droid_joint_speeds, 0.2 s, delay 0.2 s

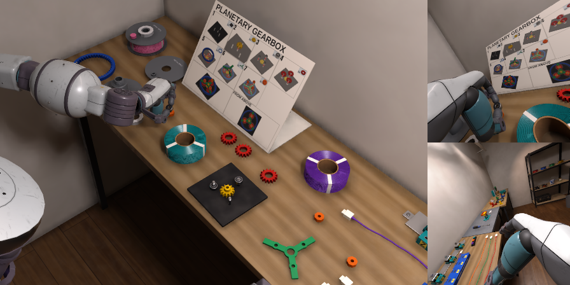R joints 20 104 34 138 -127 90 -27, 646 -412 274, 77 14 -62, 16 -99 -2, 119, tips 21 -14 152, 30 130 154, 6 130 155. L joints 117 86 -85 133 28 -88 99, 654 494 71, 35 19 -92, -61 -70 -38, 6, tips 24 -40 132, 27 -76 134, 9 -55 79. Torso joints 292. Base. Camera 318 -625 1143, 27 63 -72, 92 -39 0

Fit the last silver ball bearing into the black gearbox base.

[0.00, 0.00, 0.00, 0.00, 0.00, 0.00, 0.00, 0.00, 0.000, 0.000, 0.000, 0.000, 0.000, 0.000, 0.000, 0.000, 0.000, -0.01, -0.35, 0.14, 0.00, 0.34, -0.15, -0.09, 1.00, 0.000, 0.000, 0.000, 0.000, 0.000, 0.000, 0.000, 0.000, 0.000, 0.000, 0.000, 0.000, 0.00]
